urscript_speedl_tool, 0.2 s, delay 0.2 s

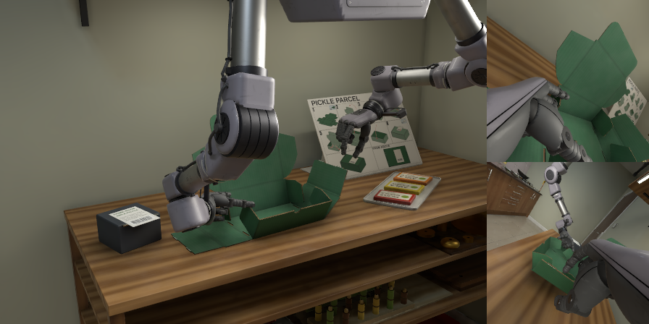R 301 368 1398, -30 94 -18, -80 -35 -49, 25, tips 15 19 124, 23 75 125, 5 43 74, -11 41 66, -27 37 60. L -26 444 1202, 83 22 50, 54 -13 -83, 72, tips 18 13 123, 26 -105 125, 5 -43 74, -11 -40 66, -27 -37 60. Base. Camera 525, -1 27 96, 100 3 0

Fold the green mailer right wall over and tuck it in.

speedl(in_tool([0.007, -0.028, 0.120, 0.04, 0.02, 0.01]), a=5) # right
rq_move(187) # right
set_thumb([0.000, 0.000, 0.000]) # right
set_index([0.000, 0.000, 0.000]) # right
set_middle([0.000, 0.000, 0.000]) # right
set_ring([0.000, 0.000, 0.000]) # right
set_little([0.000, 0.000, 0.000]) # right
speedl(in_tool([-0.011, -0.028, 0.027, 0.01, 0.00, 0.05]), a=5) # left
rq_move(100) # left
set_thumb([0.000, -0.035, 0.010]) # left
set_index([-0.005, 0.035, 0.006]) # left
set_middle([0.000, 0.000, 0.000]) # left
set_ring([0.000, 0.000, 0.000]) # left
set_little([0.000, 0.000, 0.000]) # left
set_base([0.000, 0.000, 0.00])
